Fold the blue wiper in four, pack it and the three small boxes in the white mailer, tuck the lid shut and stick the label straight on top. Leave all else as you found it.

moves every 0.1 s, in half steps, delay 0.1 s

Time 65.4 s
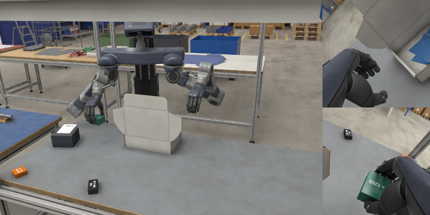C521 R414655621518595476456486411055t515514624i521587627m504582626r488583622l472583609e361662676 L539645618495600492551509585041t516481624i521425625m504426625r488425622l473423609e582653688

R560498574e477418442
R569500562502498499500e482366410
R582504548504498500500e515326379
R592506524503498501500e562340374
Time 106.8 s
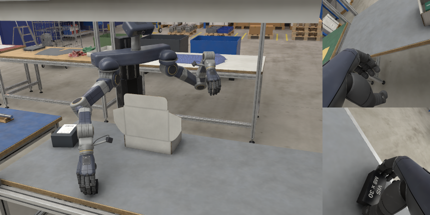C521 R422689515500600500516500401069t515503624i521588625m504587625r488587621l474582611e391636615 L573645686501600491489509599041t516481624i521425625m504426625r488425622l473423609e567653768

Rt500510500i500495500m500499500l499508498
Rt501518499i499491500m500497499
Rt501522499i499488500m500494499l499503499
hold
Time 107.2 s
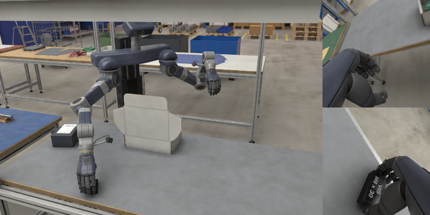C521 R422689515500600500516500401065t515507624i521587625m504587625r488582621l473589609e391636615 L573645686501600491489509599041t516481624i521425625m504426625r488425622l473423609e567653768

Rt501521498i500486499m500492499r500498500
Rl500499500
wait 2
R499480503
R500458504l500499500e492476498
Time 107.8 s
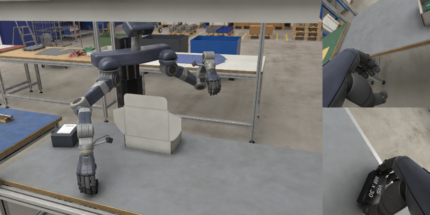C521 R422688515500600500516500401065t515507624i521586625m504587625r488580622l473588609e390636615 L573645686501600491489509599041t516481624i521425625m504426625r488425622l473423609e567653768

R501438513500498500500e480468502
R504428528500496500500
R510434551500492500500
R515446572500486500500
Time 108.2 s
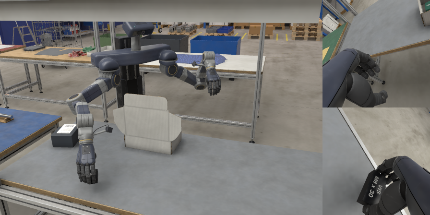C521 R424674521500600500519500402065t515507624i521586625m504587625r488580622l473587609e383631617 L573645686501600491489509599041t516481624i521425625m504426625r488425622l473423609e567653768

R516454583500484500500
R518456586502484499500e451494535
R518458586502484499500e458490531
R518460586502482499500e462492530
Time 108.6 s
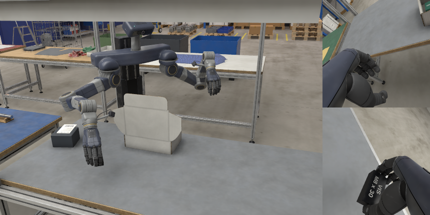C521 R427665539500600499530499405065t515507624i521586625m504587625r488580622l473587609e372630625 L573645686501600491489509599041t516481624i521425625m504426625r488425622l473423609e567653768

R518460586502482499500e466496530
R517460584502484499500e470494528
R516466569502486499500e476490523
R510474551502490499500e488490511
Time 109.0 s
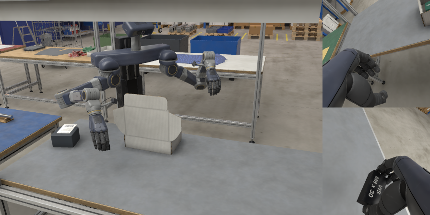C521 R431657556500600499542499409065t515507624i521586625m504587625r488580622l473587609e365628631 L573645686501600491489509599041t516481624i521425625m504426625r488425622l473423609e567653768

R507484528503494501500
R503494510
hold
hold
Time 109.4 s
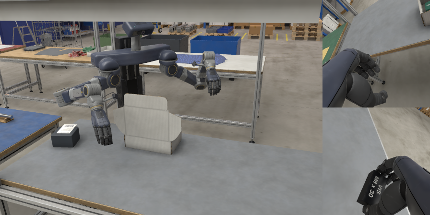C521 R432655560500600500544501410065t515507624i521586625m504587625r488580622l473587609e364628632 L573645686501600491489509599041t516481624i521425625m504426625r488425622l473423609e567653768

hold
B500503495
B499509485
B498517475
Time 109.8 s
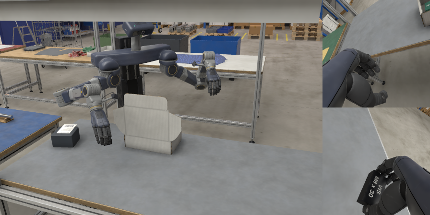C521 R429656561500600501542501409065t515507624i521586625m504587625r488580622l473587609e363628635 L574645684501600491491509599041t516481624i521425625m504426625r488425622l473423609e569653766

B497523465
B497529456
B497534448
B497539440
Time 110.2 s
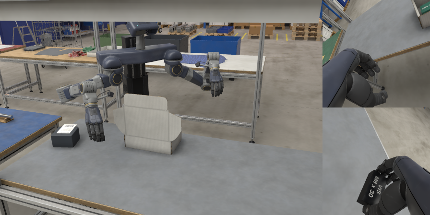C521 R419655573500600501530501405065t515507624i521586625m504587625r488580622l473587609e362628654 L578645677500600491504509600041t516481624i521425625m504426625r488425622l473423609e583653758

B497543434
B497547429
B496549425
R502496503498500501500 B496551422
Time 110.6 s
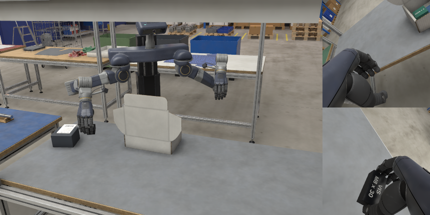C521 R404655595500600501509501400065t515507624i521586625m504587625r488580622l473587609e366628686 L581645662498600491525509596041t516481624i521425625m504426625r488425622l473423609e604653741

B497551421
B497551421
R502500499 B497550423
B497548426
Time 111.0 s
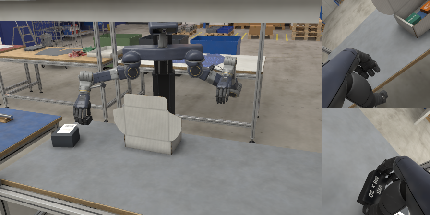C521 R393655622500600500485500401065t515507624i521586625m504587625r488580622l473587609e379628721 L582645646496600492547509588041t516481624i521425625m504426625r488425622l473423609e623653717

B497545430
B497541436
B497537443
Rt500521499m500493500l500499500 B497532451
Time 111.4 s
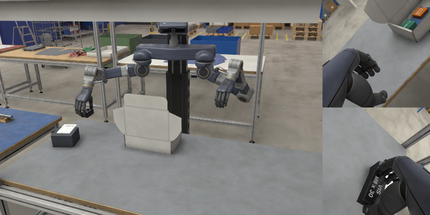C521 R390655646500600500466500406065t515507624i521586625m504587625r488580622l473587609e394628746 L579645632494600493564509577041t516481624i521425625m504426625r488425622l473423609e633653694

B497526460
B498520469
B498514479
B499507490
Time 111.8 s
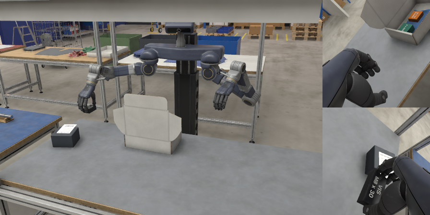C521 R390655659500600500457500410065t514507625i521586625m504587626r488580622l473586609e404628757 L577645626494600494571509570041t516481624i521425625m504426625r488425622l473423609e637653681

hold
hold
hold
hold
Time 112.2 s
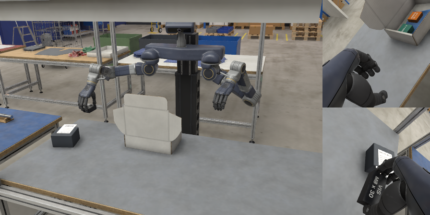C521 R390655659500600500456500410065t514507625i521586625m504587626r488580622l473586609e405628758 L576645626494600494571509570041t516481624i521425625m504426625r488425622l473423609e637653681

hold
R525500491
R549502477500498500500
R575506465
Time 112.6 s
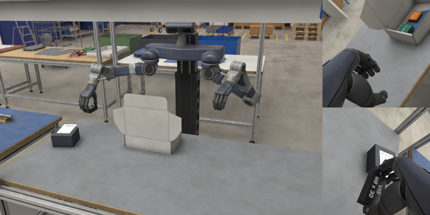C521 R395656657500600500457500410065t514507625i521586625m504587626r488580622l473586609e404628755 L577645626494600494571509570041t516481624i521425625m504426625r488425622l473423609e637653681

R591506458500498500500e493494456
R598506454500496500500e494488444
R598506454500496500500e496490436
R598508454t502521498l500499500e499494429
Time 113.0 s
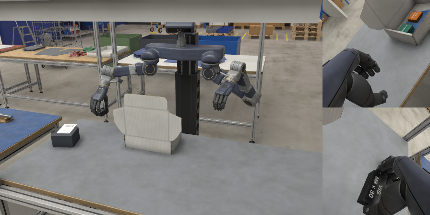C521 R418658645500600500459500409065t514507625i521586625m504587626r488580622l473586609e403627744 L577645626494600494571509570041t516481624i521425625m504426625r488425622l473423609e637653681

R597508453500496500500e505492419
R598506454500496500500e509490417
R598506454497496499500e515490416
R596506455
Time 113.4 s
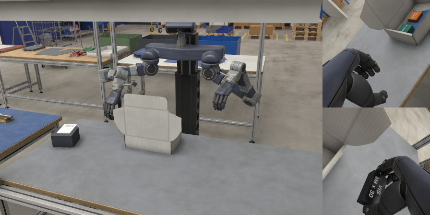C521 R437660636500600500461500408065t515507625i521586625m504587626r488580622l473585609e405625726 L577645626494600494571509570041t516481624i521425625m504426625r488425622l473423609e637654681

R596508455500496500500
R598508454
R595508454e545492408
R592516455499498498500e548494418
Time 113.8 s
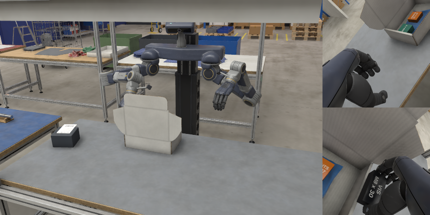C521 R458662626500600500463500407065t515507625i521586625m504587626r488580622l473585609e413624706 L577645626494600494571509570041t516481624i521425625m504426625r488425622l473423609e637653681

R584528462497496499500e547506432
R552554478e533526461
R519578494e515538489
R503582501
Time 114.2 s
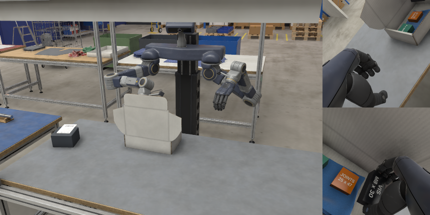C521 R470674620500600500464500407065t515507625i521586625m504587626r488580622l473585609e420628697 L577645625493600494571509570041t516481624i521425625m504426625r488425622l473423609e637653681

R497570504
R497550504500500500500
R499530503
R501512502
